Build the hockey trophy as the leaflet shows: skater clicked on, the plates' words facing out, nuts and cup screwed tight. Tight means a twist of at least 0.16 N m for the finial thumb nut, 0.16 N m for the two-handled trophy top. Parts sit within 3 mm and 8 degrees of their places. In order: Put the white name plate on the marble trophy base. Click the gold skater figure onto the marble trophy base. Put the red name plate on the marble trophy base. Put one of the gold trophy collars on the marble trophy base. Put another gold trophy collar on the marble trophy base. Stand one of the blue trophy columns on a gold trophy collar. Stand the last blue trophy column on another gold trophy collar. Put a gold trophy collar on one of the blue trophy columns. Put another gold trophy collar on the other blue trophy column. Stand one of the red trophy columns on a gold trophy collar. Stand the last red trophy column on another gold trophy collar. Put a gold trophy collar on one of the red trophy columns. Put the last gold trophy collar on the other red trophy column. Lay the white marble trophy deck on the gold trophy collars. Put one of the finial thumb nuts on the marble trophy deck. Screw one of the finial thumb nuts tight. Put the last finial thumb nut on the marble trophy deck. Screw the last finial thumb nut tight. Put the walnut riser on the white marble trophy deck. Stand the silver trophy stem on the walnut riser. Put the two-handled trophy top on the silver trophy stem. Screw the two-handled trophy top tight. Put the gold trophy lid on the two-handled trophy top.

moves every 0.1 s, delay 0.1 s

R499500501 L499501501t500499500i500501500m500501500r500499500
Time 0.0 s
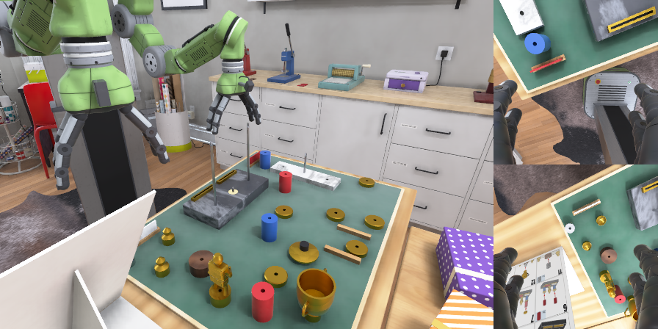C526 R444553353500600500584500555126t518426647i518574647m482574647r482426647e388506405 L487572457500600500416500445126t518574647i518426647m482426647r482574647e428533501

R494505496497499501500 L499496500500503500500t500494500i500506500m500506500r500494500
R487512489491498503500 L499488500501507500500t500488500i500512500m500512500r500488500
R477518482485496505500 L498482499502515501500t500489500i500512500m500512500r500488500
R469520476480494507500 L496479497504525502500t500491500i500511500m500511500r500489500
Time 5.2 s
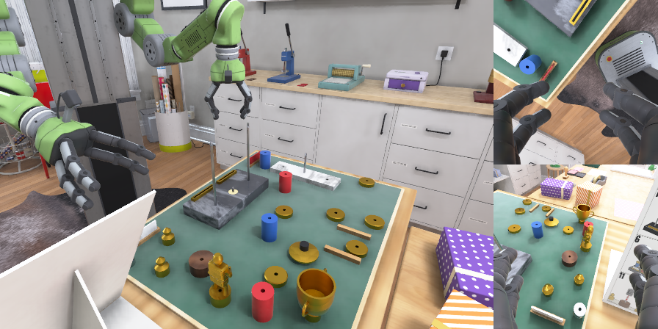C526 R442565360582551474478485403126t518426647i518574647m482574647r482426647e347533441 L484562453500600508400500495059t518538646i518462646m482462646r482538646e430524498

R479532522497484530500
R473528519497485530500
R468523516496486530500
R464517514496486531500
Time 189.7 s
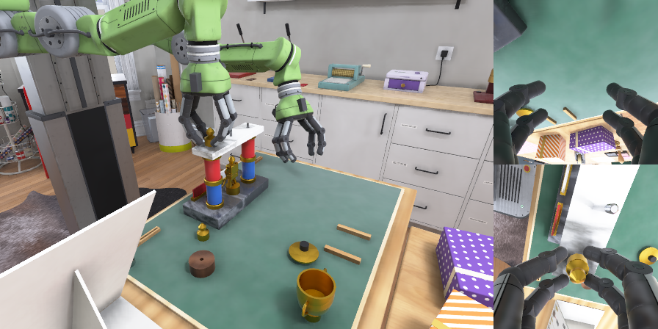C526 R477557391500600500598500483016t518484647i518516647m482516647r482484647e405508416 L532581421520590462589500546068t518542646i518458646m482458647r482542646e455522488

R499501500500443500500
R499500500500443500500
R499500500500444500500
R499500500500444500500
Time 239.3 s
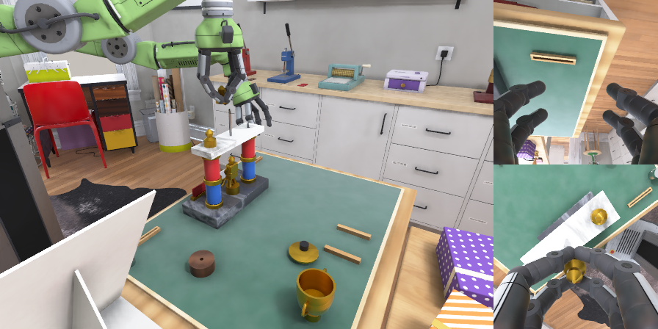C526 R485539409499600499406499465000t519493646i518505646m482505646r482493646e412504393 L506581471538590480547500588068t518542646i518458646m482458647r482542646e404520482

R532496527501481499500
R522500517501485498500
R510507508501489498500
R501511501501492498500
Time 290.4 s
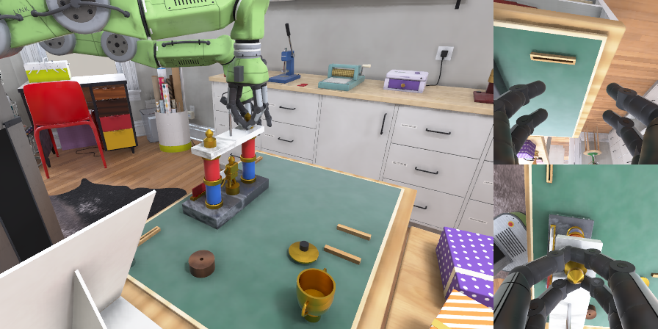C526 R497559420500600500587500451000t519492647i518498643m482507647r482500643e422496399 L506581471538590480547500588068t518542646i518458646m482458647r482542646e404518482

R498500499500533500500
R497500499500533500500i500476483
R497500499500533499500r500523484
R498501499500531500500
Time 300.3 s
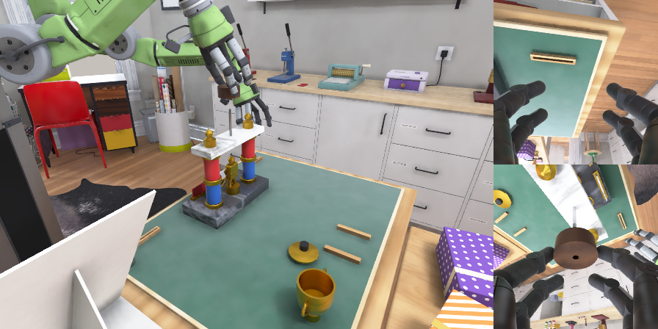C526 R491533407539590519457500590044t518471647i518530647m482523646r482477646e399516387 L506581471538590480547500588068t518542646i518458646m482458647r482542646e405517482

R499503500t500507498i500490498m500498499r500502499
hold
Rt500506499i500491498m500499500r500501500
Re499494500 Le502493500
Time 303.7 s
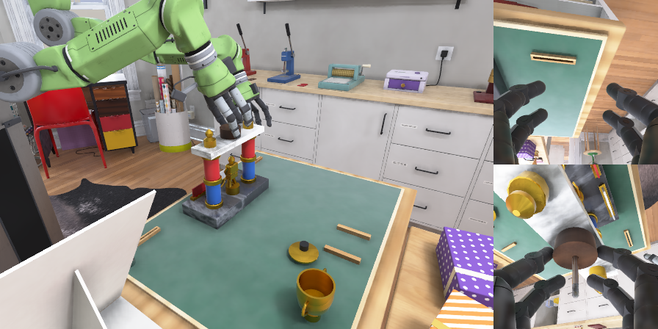C526 R491555407539590519456500590047t518468647i518531647m482521645r482479645e393523386 L506581471538590480547500588068t518542646i518458646m482458647r482542646e405514482

Rt500494499m500515501r500485501
Ri500504500m500513501r500487501
hold
hold
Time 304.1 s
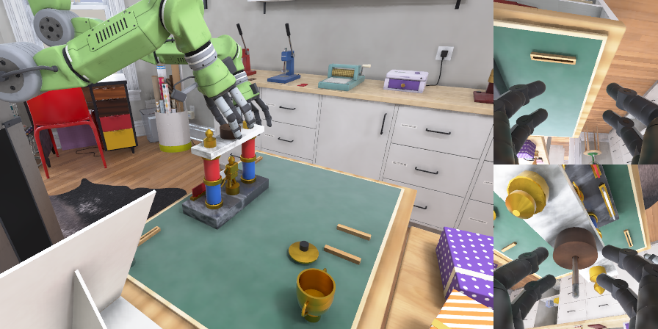C526 R491556407539590519456500590060t518462647i518538647m482534646r482466646e393523386 L506581471538590480547500588068t518542646i518458646m482458647r482542646e405514482

Rr500498501
Rm500501501
hold
Rm500501500
hold
R496496499
R489490497
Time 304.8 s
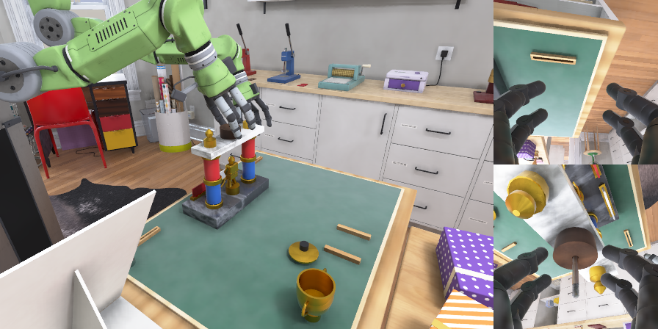C526 R490555407539590519456500590061t518462646i518538647m482538646r482462647e393523386 L506581471538590480547500588068t518542646i518458646m482458647r482542646e405514482

R482483495
R477477494500499500500
R475481487501494499500
R477492475502485497500
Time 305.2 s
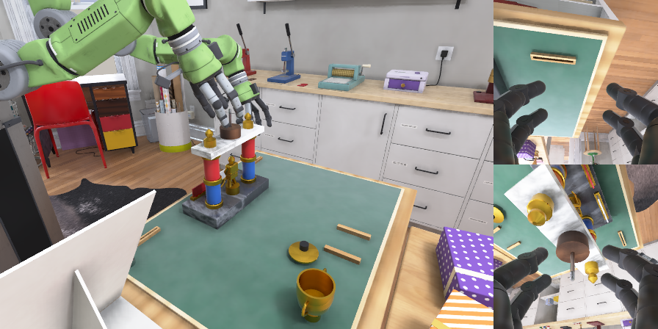C526 R483547405539590520454500589061t518462646i518538647m482538646r482462647e389522385 L506581471538590480547500588068t518542646i518458646m482458647r482542646e405514482

R482505465503477495500
R487515458505473495500
R489523454506471495500
R489527453506471495500
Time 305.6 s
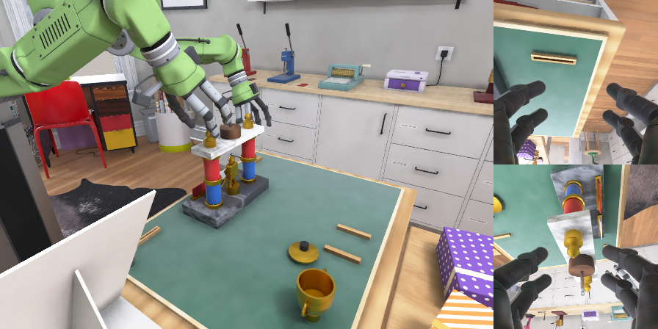C526 R476550389535585539426499568061t518462646i518538647m482538646r482462647e383524379 L506581471538590480547500588068t518542646i518458646m482458647r482542646e405514482

R483531455505475496500
R475534457504481497500
R465537462501489498500
R458537470498499500500
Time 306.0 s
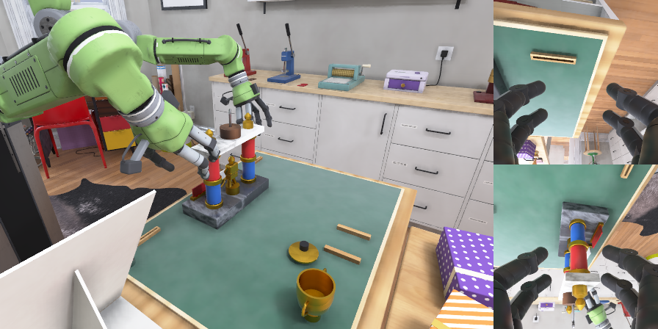C526 R468564369523580555408500539061t518462646i518538647m482538646r482462647e386526370 L506581471538590480547500588068t518542646i518458646m482458647r482542646e405514482

R453537477496507502500
R451536483495512503500
R456533487495513503500
R466528490496510502500
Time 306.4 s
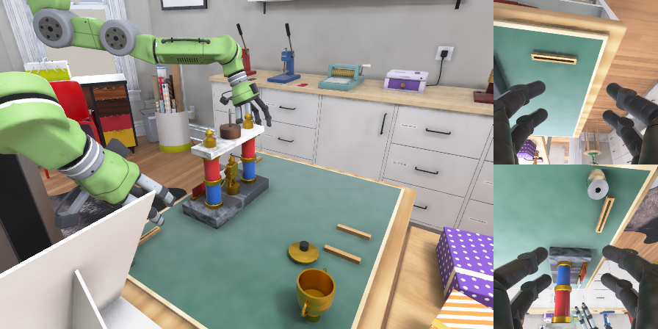C526 R448580359527583549413500549061t518462646i518538647m482538646r482462647e372533374 L506581471538590480547500588068t518542646i518458646m482458647r482542646e405514482

R478524493497506502500
R490521497
R497515499
R499507500500500500500
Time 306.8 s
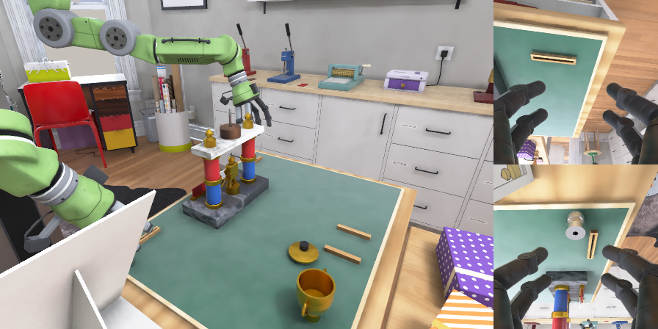C526 R441589356529585544417500555061t518462646i518538647m482538646r482462647e364537379 L506581471538590480547500588068t518542646i518458646m482458647r482542646e405514482

hold
hold
R499501501
hold
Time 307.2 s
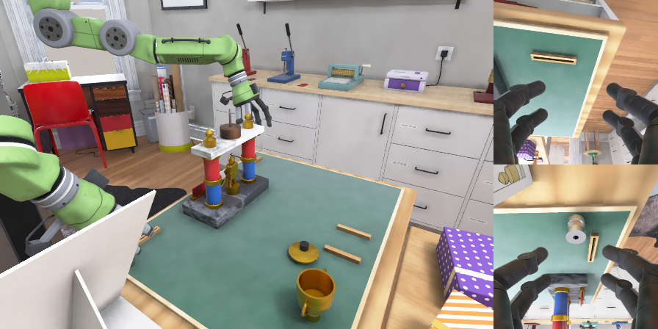C526 R441590356529585544417500555061t518462646i518538647m482538646r482462647e364537379 L506581471538590480547500588068t518542646i518458646m482458647r482542646e405514482

Rt500506500i500494500m500494500r500506500
Rt500511500i500490500m500489500r500511500
Rt500506499i500491498m500491499r500509498
Rt500501500i500499500m500499500r500501500
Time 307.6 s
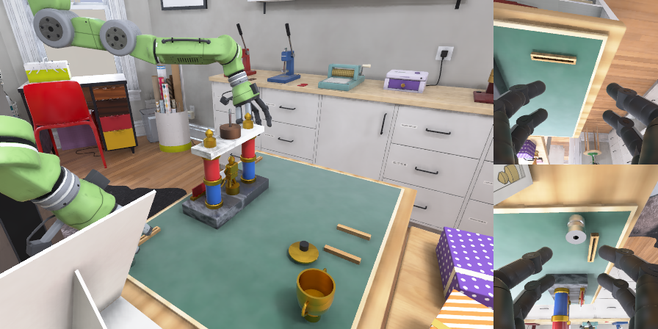C526 R441590356529585544417500555047t518469646i518532647m482532646r482469647e364537379 L506581471538590480547500588068t518542646i518458646m482458647r482542646e405514482

Rt500503500i500497500m500497500r500502500
Rt500508499i500490498m500490498r500511498
Rt500501500i500498500m500499500r500502500
Rt500503499i500495499m500496499r500505499
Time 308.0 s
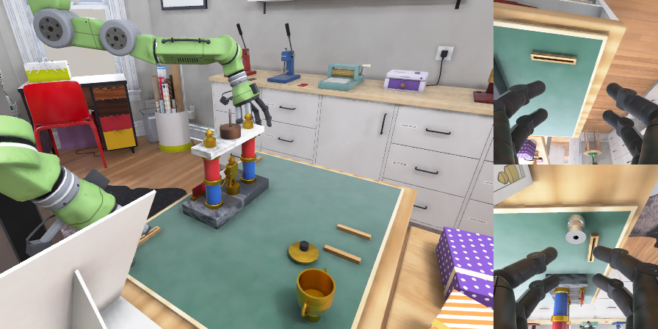C526 R441590356529585544417500555035t518474646i518525645m482525645r482475646e364537379 L506581471538590480547500588068t518542646i518458646m482458647r482542646e405514482

R499503501t500498501i500503501m500503501r500496501
R499507501500501500500
R499510501t500499501i500503501m500502501
R499512501
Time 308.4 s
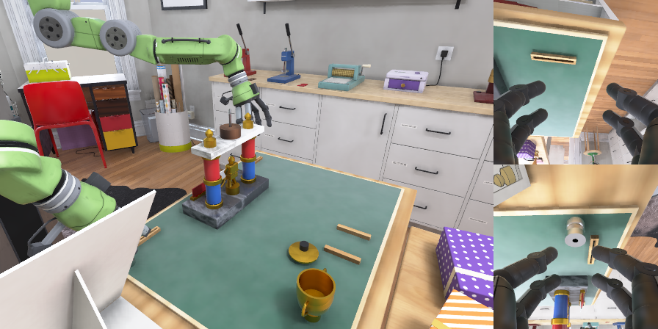C526 R441592356530585544417500556038t518472646i518526646m482527646r482473646e364537379 L506581471538590480547500588068t518542646i518458646m482458647r482542646e405514482

R499513501
R499512500
R499509500
hold
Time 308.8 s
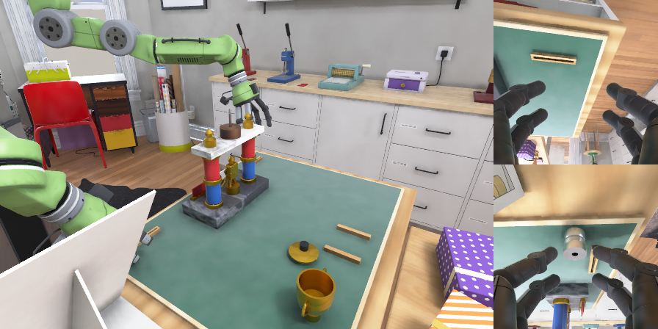C526 R441597356530585544417500556039t518473647i518527647m482527646r482473646e364539379 L506581471538590480547500588068t518542646i518458646m482458647r482542646e405514482

R499501501
R499501501
hold
Rt500506500i500495500m500495500r500505500
Rt500511500i500489500m500489500r500511500
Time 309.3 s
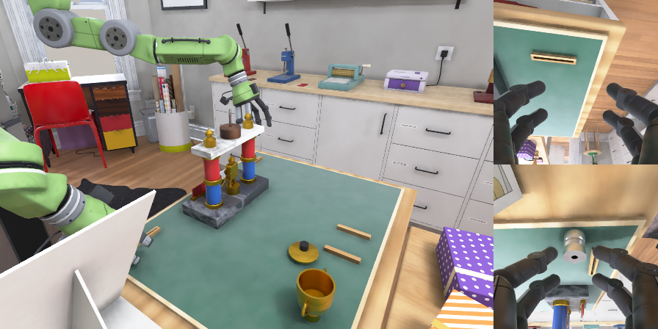C526 R441598356530585544417500556039t518473647i518527647m482527646r482473646e364539379 L506581471538590480547500588068t518542646i518458646m482458647r482542646e405514482

Rt500503500i500497500m500498500r500503500
Rt500507498i500489497m500489497r500511497
Rt500515494i500478491m500478491r500522491
Rt500524489i500467484m500467484r500533484
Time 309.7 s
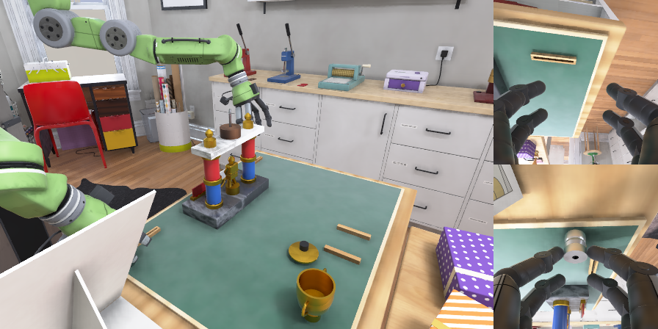C526 R441598356530585544417500556025t518480646i518520646m482520646r482480646e364539379 L506581471538590480547500588068t518542646i518458646m482458647r482542646e405514482

R499495500t500523490m500474487r500526487
R499484500m500483492r500517492
R500475501500499500500t500521491i500471487m500485493r500514493
R503469502500498500500t500519492i500473488m500487494r500513494
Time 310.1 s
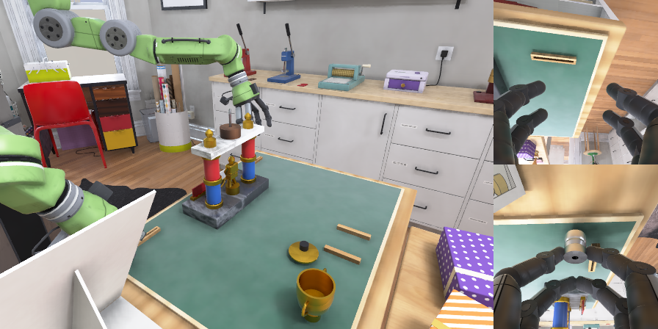C526 R441594356530585544417500556019t518483646i518517645m482505641r482495641e363538379 L506581471538590480547500588068t518542646i518458646m482458647r482542646e405514482

R511464506500494500500t500518492i500474489m500488494r500512494
R523462512501489500500t500517493i500476489m500490495r500510495
R534462517501484500500t500516494i500477491m500491496r500509496
R541463520500481500500t500515494i500478491
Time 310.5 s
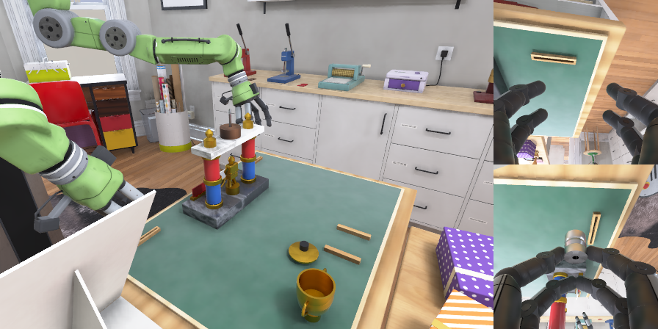C526 R446579359526585546413501549019t518483646i518518646m482505642r482495642e368534376 L506581471538590480547500588068t518542646i518458646m482458647r482542646e405514482

R544463521500480500500m500492496r500508496
R544464522501479500500t500514495i500479492m500493497r500507497
R544465523501479500500i500480492
R543466524500480500500m500494497r500506497
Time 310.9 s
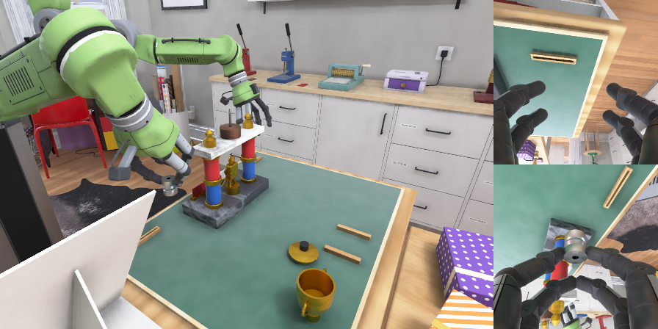C526 R464563369510585552402500520020t518482646i518518646m482506642r482494642e388523369 L506581471538590480547500588068t518542646i518458646m482458647r482542646e405514482

R543466525500480499500t500513495i500481493m500495498r500505498
R542466527500481499500i500482493e555456500
R539464529500482499500t500512495i500483494m500496498r500504498e551451505 Le502497500
R535464532500484499500i500484494r500503498e546454509
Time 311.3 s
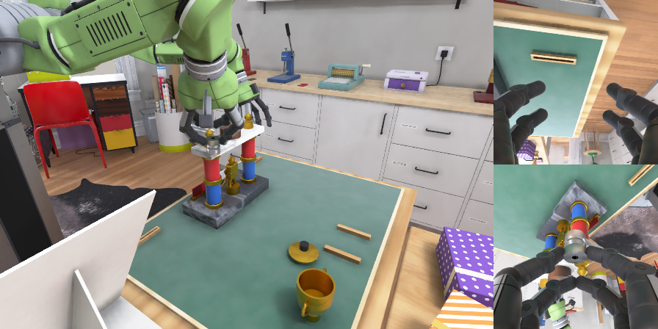C526 R483548381493585553401499489020t518482646i518518646m482506642r482494642e413506368 L506581471538590480547500588068t518542646i518458646m482458647r482542646e405514482

R524466535500490499500t500511496m500497499r500503499
R511468537
R496474537499504499500
R484480536500509499500
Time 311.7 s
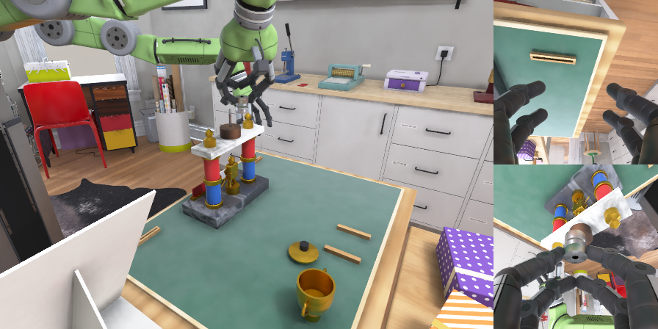C526 R494533396485585551404499473020t518482646i518518646m482506642r482493642e426490374 L506581471538590480547500588068t518542646i518458646m482458647r482542646e405514482

R481489529500510499500
R486500518501507500500i500485495m500497499r500503499
R493511508501504501500
R498519503m500498499r500502499
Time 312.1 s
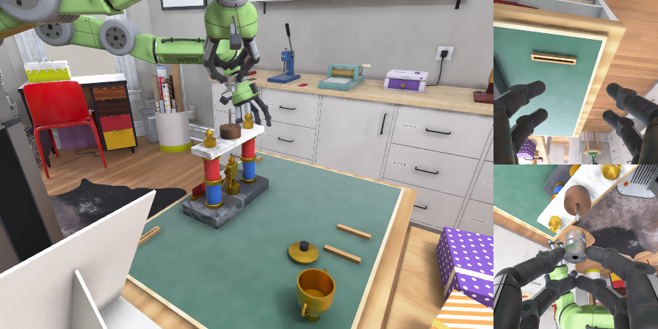C526 R487527408493585552401501485020t518482646i518518646m482507643r482493643e417493379 L506581471539590480547500588068t518542646i518458646m482458647r482542646e405514482

R500517500t500510496i500485495
Ri500486495
R498502500
hold
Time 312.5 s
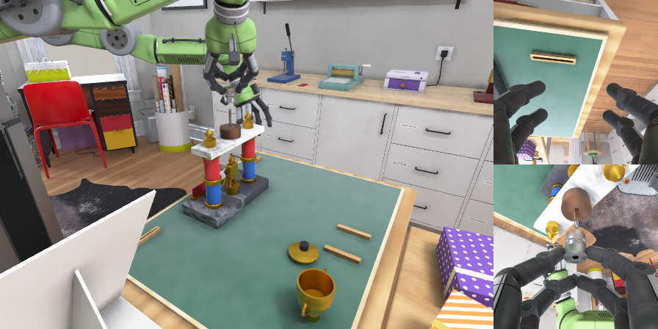C526 R488533409492585552401500486020t518482646i518518646m482507643r482493643e416497380 L506581471538590480547500588068t518542646i518458646m482458647r482542646e405514482

hold
hold
R499505500499500499500
R498509500
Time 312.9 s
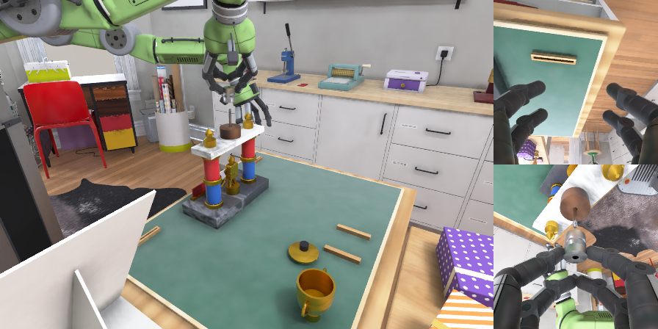C526 R487533409492585552401500486020t518482646i518518646m482507643r482493643e416497380 L506581471538590480547500588068t518542646i518458646m482458647r482542646e405514482

R497512500
R498513500
R498513500
R498512500
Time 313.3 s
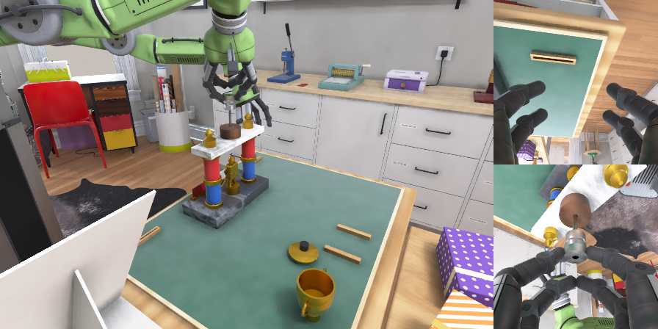C526 R487538409493585552401500486020t518482646i518518646m482507643r482493643e415500380 L506581471538590480547500588068t518542646i518458646m482458647r482542646e405514482

R499507500
R499503500499500500500
Ri500485495
hold
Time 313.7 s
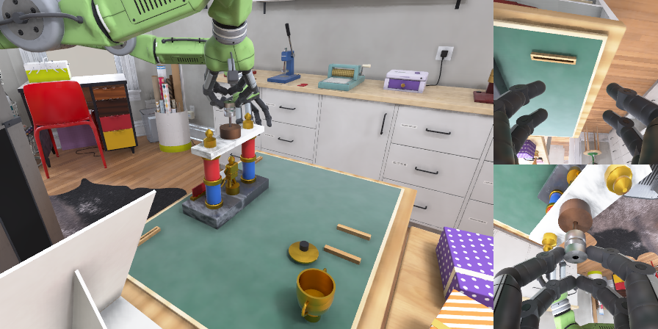C526 R487541409493586551401500486020t518482646i518518646m482507643r482493643e415502380 L506581471538590480547500588068t518542646i518458646m482458647r482542646e405514482

hold
hold
hold
R498500500
hold
